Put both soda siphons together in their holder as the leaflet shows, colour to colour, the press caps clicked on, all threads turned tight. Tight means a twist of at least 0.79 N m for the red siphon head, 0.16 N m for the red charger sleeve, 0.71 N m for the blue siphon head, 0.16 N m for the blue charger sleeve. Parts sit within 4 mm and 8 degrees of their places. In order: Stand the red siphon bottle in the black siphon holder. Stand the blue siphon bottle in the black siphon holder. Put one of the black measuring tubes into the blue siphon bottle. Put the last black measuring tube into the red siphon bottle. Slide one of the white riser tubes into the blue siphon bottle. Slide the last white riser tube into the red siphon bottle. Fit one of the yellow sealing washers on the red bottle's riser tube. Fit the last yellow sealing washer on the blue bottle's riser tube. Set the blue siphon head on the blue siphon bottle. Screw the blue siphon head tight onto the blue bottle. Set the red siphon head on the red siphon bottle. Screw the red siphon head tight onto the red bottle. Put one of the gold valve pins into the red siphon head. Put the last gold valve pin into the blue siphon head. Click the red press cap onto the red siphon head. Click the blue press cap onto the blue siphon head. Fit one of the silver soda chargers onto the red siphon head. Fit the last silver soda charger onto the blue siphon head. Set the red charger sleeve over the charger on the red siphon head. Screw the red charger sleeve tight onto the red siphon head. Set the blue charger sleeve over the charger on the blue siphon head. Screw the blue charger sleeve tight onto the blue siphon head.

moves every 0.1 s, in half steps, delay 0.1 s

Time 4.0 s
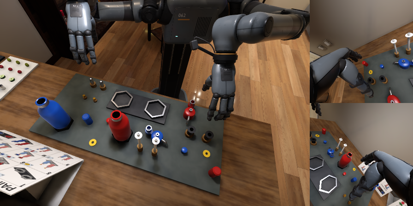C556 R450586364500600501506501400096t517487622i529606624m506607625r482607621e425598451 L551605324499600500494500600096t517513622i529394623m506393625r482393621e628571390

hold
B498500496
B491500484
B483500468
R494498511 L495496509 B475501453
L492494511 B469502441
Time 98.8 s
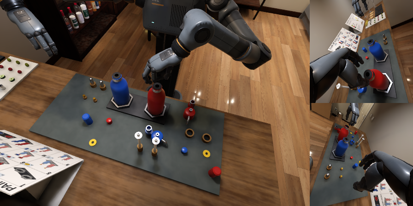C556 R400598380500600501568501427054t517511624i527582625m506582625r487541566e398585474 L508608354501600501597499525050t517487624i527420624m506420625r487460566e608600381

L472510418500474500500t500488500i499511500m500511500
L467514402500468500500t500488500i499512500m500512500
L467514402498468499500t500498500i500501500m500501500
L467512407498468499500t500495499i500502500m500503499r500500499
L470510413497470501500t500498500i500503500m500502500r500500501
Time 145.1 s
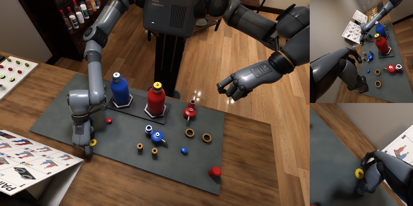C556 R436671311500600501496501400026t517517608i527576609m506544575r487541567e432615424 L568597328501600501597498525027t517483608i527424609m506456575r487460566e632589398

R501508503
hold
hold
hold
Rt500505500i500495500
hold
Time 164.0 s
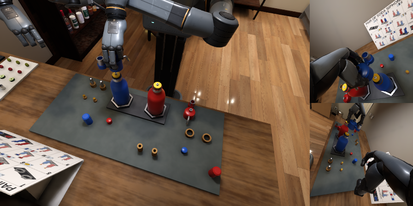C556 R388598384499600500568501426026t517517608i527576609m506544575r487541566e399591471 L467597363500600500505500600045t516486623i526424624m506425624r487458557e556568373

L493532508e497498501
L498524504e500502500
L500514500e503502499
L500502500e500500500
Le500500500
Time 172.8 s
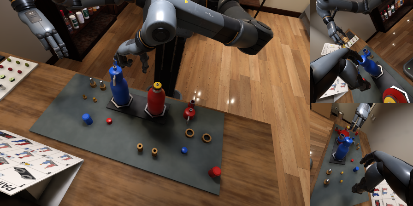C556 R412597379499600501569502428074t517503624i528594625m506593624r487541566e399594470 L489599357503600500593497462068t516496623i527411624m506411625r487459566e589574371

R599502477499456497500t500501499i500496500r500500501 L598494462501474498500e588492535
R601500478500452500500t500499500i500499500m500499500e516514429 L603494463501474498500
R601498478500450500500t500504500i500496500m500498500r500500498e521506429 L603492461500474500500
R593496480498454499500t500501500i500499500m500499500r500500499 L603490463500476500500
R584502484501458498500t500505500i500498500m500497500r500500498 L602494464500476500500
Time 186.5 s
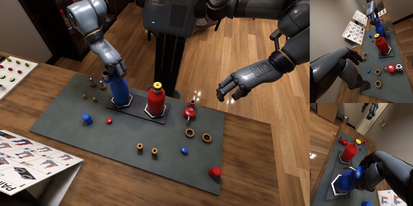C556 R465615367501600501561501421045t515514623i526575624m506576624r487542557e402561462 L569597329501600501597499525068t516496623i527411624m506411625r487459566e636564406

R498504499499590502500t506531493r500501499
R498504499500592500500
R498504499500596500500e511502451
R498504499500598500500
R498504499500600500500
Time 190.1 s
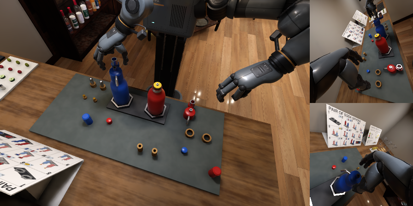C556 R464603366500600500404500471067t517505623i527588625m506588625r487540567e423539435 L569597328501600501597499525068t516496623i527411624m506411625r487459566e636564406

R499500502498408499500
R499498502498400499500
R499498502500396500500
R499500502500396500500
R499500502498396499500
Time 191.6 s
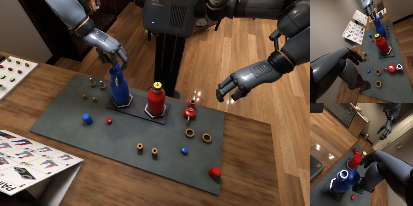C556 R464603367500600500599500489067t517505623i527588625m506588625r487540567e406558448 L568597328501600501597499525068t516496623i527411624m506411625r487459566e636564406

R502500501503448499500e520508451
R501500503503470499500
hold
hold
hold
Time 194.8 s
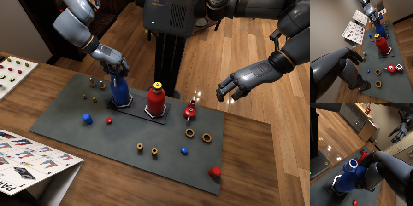C556 R464615368499600502599501487045t515515623i526576624m506577625r487540559e406561448 L568597328501600501597499525068t516496623i527411624m506411625r487459566e636564406

R499504497498592499500t505531492m500484495r500501499
R499504497498590499500
R499504497498584499500
R499504497498582499500t506531492r500501499
R499504497498584499500
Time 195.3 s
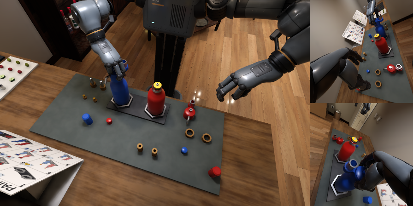C556 R464616367499600501558501419045t515515623i526576624m506577625r487542557e403556462 L569597329501600501597499525068t516496623i527411624m506411625r487459566e636565405

R499504497500588500500
R499504497500594500500e507498463
R499504497500598500500
R499504497500600500500
R497504496499600502500e539488412
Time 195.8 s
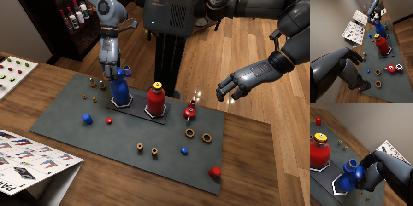C556 R465616367501600501469501405045t516515623i526576624m506577624r486543556e406555451 L568597328501600501597499525068t516496623i527411624m506411625r487459566e636564405

R497504496501600503500
R499504497502598501500
R498504499502590501500e553492424
R498504499504578502500e552478442
R500504500504562502500e550464459
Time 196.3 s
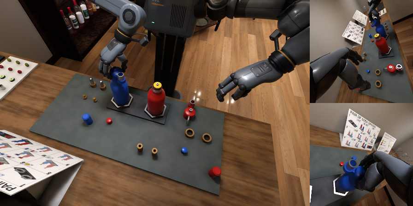C556 R464616367501600500410501456045t516515623i526576624m506577624r486543556e416553435 L569597328501600501597499525068t516496623i527411624m506411625r487459566e636564406

R500504500501544503500e541464475
R500502500501522503500
R500502500502508501500
hold
hold
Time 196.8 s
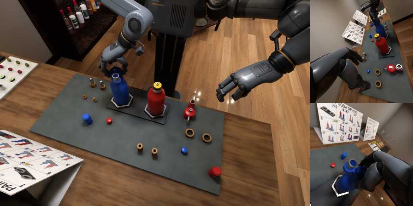C556 R464616367500600499401500488045t516515623i526576624m506577624r486543556e423547429 L569597328501600501597499525068t516496623i527411624m506411625r487459566e636564406

Rt504521497i499490499m500490498
Rt501505500i500498500m500497500
Rt500499500i500501500m500501500
Rt500499500i500501500m500501500
Rt500499500i500502500m500502500
Rt500498500i500502500m500502500
Rt501494500i501507500m500507500r500499502
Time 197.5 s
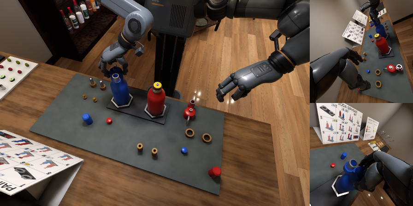C556 R464616367500600500401500489050t515512623i526578625m506580625r486543556e423547429 L568597328501600501597499525068t516496623i527411624m506411625r487459566e636564406

Rt501491500i501509500m500510500r500499505
Rt501494500m500507500r500499505
Rr500499506
Rr500499505
Rr500499504
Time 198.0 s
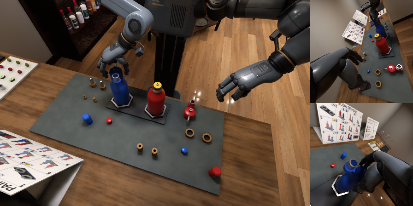C556 R464616367500600500401500489066t516505623i527587625m506588625r487541563e424547429 L568597328501600501597499525068t516496623i527411624m506411625r487459566e636564406

R500496500
R500482500t500501500r500500501e510476508
R500466500r500500501e513462514
R501452503
R501450503502498501500
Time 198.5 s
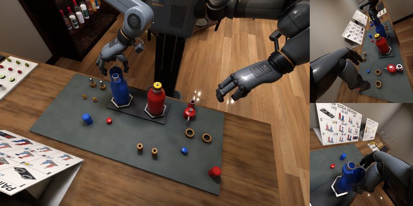C556 R464611366500600500401500489066t516505623i527587625m506588625r487540566e425542430 L568597328501600501597499525068t516496623i527411624m506411625r487459566e636564405

R500462500502490501500e492496511
R498476499500478500500
R498490499500456500500
R500496500500432500500
R501498503500412500500
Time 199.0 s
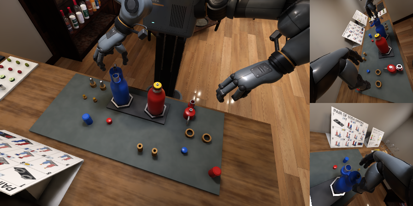C556 R464604366500600501407500464066t516505623i527587625m506588625r487540567e422541435 L568597328501600501597499525068t516496623i527411624m506411625r487459566e636564406

R501498503500400500500e442520580
R499498502499396497500
R499500502499396497500
R499500502498396499500e463526580
R499500502500398500500
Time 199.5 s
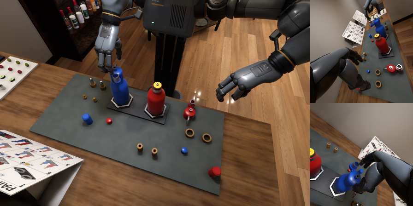C556 R464603367500600501474501403066t516505623i527587625m506588625r487540567e408547455 L568597328501600501597499525068t516496623i527411624m506411625r487459566e636564406

R500498500500402500500
R500498500499408497500
R500498500499412497500
R500498500499412497500
R500498500501408498500e500524459
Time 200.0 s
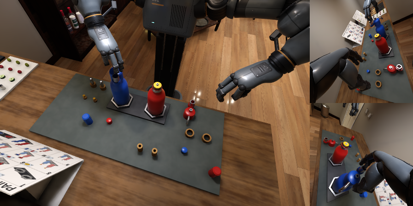C556 R464603367499600500565501424066t516505623i527587625m506588625r487540567e405551463 L568597328501600501597499525068t516496623i527411624m506411625r487459566e636564406

R500498500503402499500
R502500501503402499500
R503500499502410496500
R503500499502424496500
R502498501503440499500e521510445
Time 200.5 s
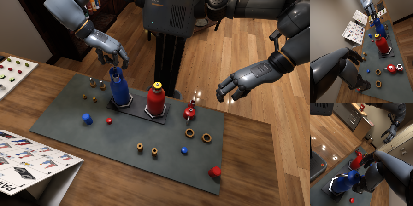C556 R464603367500600500600500491066t516505623i527587625m506588625r487540567e406557449 L568597328501600501597499525068t516496623i527411624m506411625r487459566e636564406

R501498503502460501500
hold
hold
hold
hold
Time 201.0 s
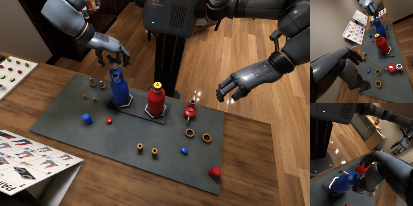C556 R464603367500600501599500515066t516505623i527587625m506588625r487540567e409559441 L568597328501600501597499525068t516496623i527411624m506411625r487459566e636564406

hold
hold
R502518501
R500538500
R499548502
R499546502
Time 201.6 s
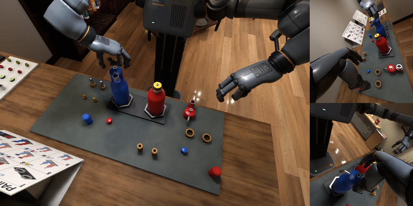C556 R464608367500600501599500515066t516505623i527587625m506588625r487540567e409562441 L568597328501600501597499525068t516496623i527411624m506411625r487459566e636564406

R498538499
R500528500t500504500i500497500m500497500
R502516501502500501500t500506500i500495500m500495500
Rm500495500
Rt500505500i500495500m500495500
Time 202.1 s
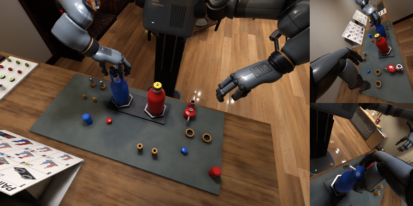C556 R464616368500600502599500515060t517508623i527585625m506586625r487540566e408564441 L568597328501600501597499525068t516496623i527411624m506411625r487459566e636564406

Rt500505500i500495500m500495500
Ri500495500m500495500
Rt500499500i500495500m500495500
Ri500495500m500495500
Rt501500500i500499500m500499500
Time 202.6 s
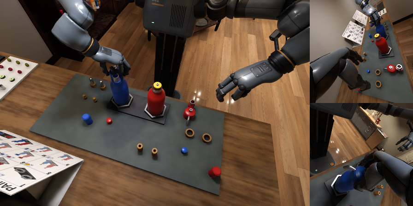C556 R464616368500600501599500515049t517512623i526578625m506579625r487540567e408564441 L568597328501600501597499525068t516496623i527411624m506411625r487459566e636564406

Rt501513499i500496499m500496498r500500499
Rt502525496i499491498m500491497r500500497
Rt502532493i499486497m500486496
Rr500500497
R500500500t502531493i499484497m500484496r500500497
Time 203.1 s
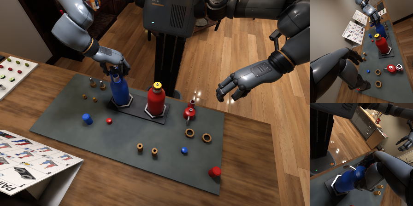C556 R464616368499600502599500515045t517515623i526576624m506577624r487540564e408564441 L568597328501600501597499525068t516496623i527411624m506411625r487459566e636564406

R500502500500502500500r500500497
R500502500500518500500r500500497e494492515
R500502500500536500500
R501502498498560499500r500501497
R501502498498578499500e482476563
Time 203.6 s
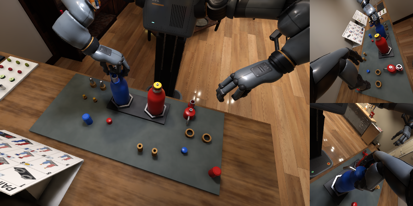C556 R464616368499600502600501496045t515515623i526575624m506577624r487540560e407562444 L569597328501600501597499525068t516496623i527411624m506411625r487459566e636564406

R499502497500588500500
R499504497500592500500t505531493r500501498
R499504497498590499500
R499504497498586499500
R499504497499584497500
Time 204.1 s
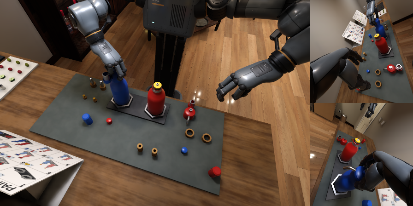C556 R464616367499600502565502424045t515515623i526575624m506577625r487542557e403557460 L569597329501600501597499525068t516496623i527411624m506411625r487459566e636564406

R499504497498582499500
R499504497498584499500e504496489
R501504498500592500500
R499504497499598502500
R497504496499600502500
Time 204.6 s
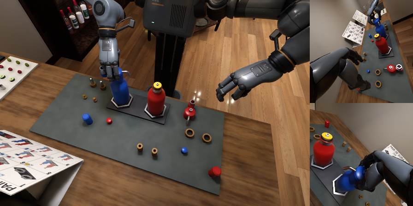C556 R465616367501600501490501401045t515515623i526575624m506577625r487542556e404555459 L568597328501600501597499525068t516496623i527411624m506411625r487459566e636564406

R499504497500600500500t506531493r500501500e534488416
R499504497502600501500
R498504499501598503500
R498504499501592503500e551494423
R500504500502580501500
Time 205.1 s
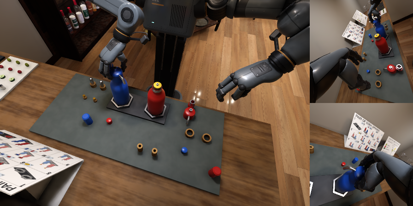C556 R464616367501600500415500448045t515515623i526575624m506577625r486543556e413553438 L568597328501600501597499525068t516496623i527411624m506411625r487459566e636564406

R500504500502562501500e544478458
R500504500502546501500e542464473
R502504501502526501500t507531493
hold
hold
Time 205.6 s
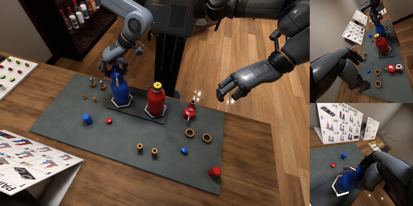C556 R464616367500600499401500488045t516515623i526576624m506577624r486543556e423548429 L569597328501600501597499525068t516496623i527411624m506411625r487459566e636564405

R501504498502500501500t506530493i499486497m500485496
Rt502515498i499493499m500493498
Rt499500500i500501500m500500501
Rt500499500m500501500
Rt500498500i500501500m500501500
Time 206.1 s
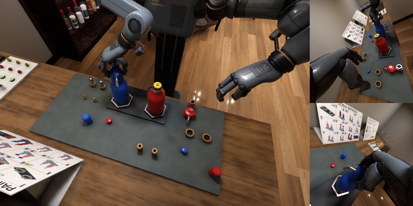C556 R464616367500600500401500489048t516513623i526577624m506578625r486543556e423548429 L568597328501600501597499525068t516496623i527411624m506411625r487459566e636564406

Rt501498500i500502500m500502499
Rt500497500i500503500m500503500
Rt501493500i501509500m500509500r500498504
Rt500493500i501509500m500509500r500499505
Rm500506500r500499505
